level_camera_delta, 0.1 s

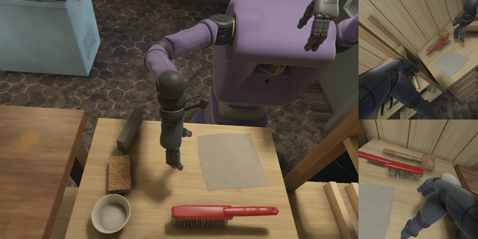R 55 595 341, 36 93 12, -34 25 -91, 83, tips 17 -11 104, 26 92 107, 7 92 107. L 384 361 589, 0 100 0, 2 0 100, 83, tips 17 11 104, 26 -92 107, 7 -92 107. Camera 694, 6 80 60, 100 -7 0

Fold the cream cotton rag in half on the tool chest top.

R534492478502506512500 L500500500500500500500
